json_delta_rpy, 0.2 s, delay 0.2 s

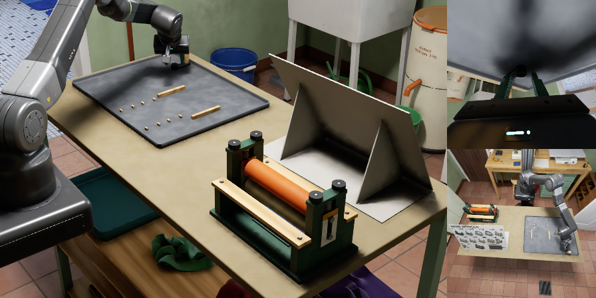R 750 440 36, 34 45 -82, -79 61 0, 43. Base. Camera -288 -1275 890, 50 70 -51, 81 -59 -1

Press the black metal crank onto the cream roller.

{"arm": {"position": {"x": 0.1, "y": -0.3, "z": -0.9}}}
